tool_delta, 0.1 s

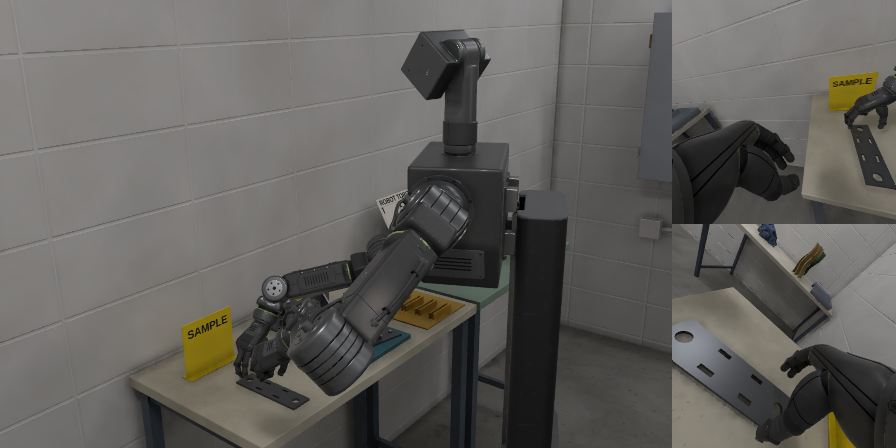R -224 825 1497, 0 100 0, -66 0 -75, 67, tips 13 -1 105, 20 79 105, 5 79 105, -8 34 55, -18 32 50. L -146 680 1219, 5 89 44, 100 -1 -10, 14, tips 13 -26 104, 20 -52 105, 5 -52 105, -9 -33 56, -18 -33 50. Base. Camera 870, -1 29 96, 100 3 0

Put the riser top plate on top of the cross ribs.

R501500508500499500501t500499500i500500500m500500500r500500500l500500500 L500500500500500500501t500500500i500499500m500500500r500500500l500500500 B500500500
